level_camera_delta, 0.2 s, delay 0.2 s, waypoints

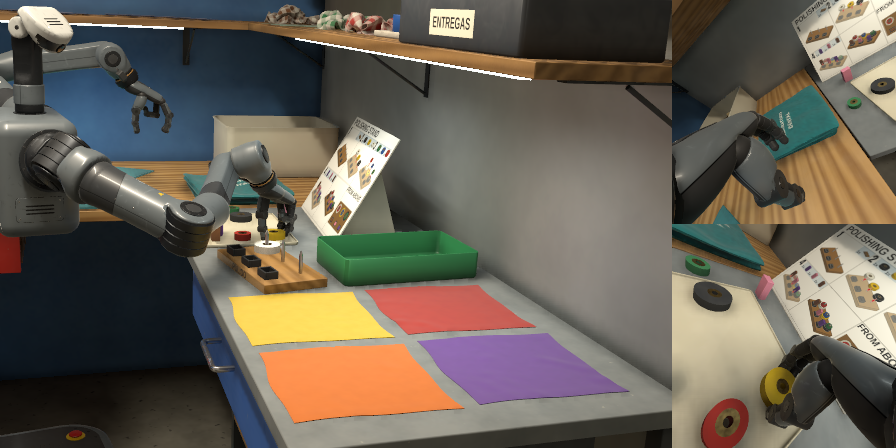R -127 529 2023, 0 100 0, 62 0 78, 50, tips 17 12 124, 26 79 125, 6 78 124, -13 40 62. L -502 342 2390, 1 100 1, -87 1 -49, 65, tips 17 -6 124, 27 -87 124, 6 -88 124, -13 -40 67. Base. Camera 549, 1 24 97, 100 -5 0

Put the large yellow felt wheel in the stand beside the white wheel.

R500491500501501500486t501517498i499490499m500491498r500501495 L500500500500500500501t500500500i500500500m500500500r500500500
